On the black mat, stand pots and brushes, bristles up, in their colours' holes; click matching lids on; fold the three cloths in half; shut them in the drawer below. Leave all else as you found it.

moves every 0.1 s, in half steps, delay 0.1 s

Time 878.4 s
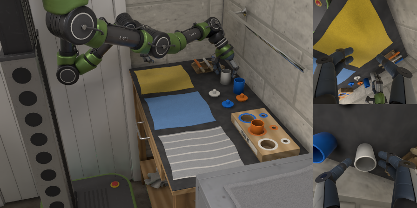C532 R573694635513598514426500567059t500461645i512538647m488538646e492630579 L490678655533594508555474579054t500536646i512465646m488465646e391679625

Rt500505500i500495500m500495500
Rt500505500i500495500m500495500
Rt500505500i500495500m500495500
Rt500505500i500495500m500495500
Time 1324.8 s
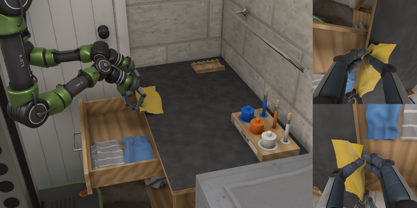C532 R469702579529596506407529476000t500490643i512502645m488501646e389651500 L463701620528596506592472529000t500505645i512494647m488494647e345649614

R460534492503502497500 L457530493502500494500
R466540492503502497500 L462538493
R469542491502502496500 L465542492500500494500
R474546494502502496500 L468546493
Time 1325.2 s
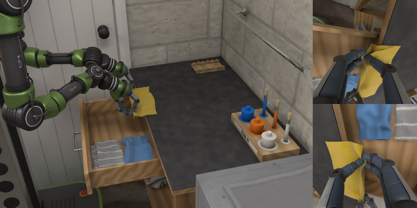C532 R463708578531595507408531478000t500490643i512502645m488501646e387651496 L456707619531595507591469528000t500505645i512494647m488494647e338647615

R476548494 L473548493502500496500
R481550494502500496500 L478550495502500496500
R483550495 L480552496
R483548495 L483552495
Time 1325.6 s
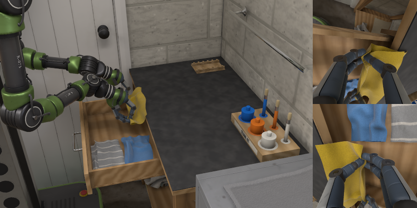C532 R460717577533594507408533479000t500490643i512502645m488501646e387651495 L452715618533594507590467528000t500505645i512494647m488494647e335646616

R483548495 L483552495
R480548496 L481550494
R476546494 L478548495
R471538492499500502500 L470542494499500502500
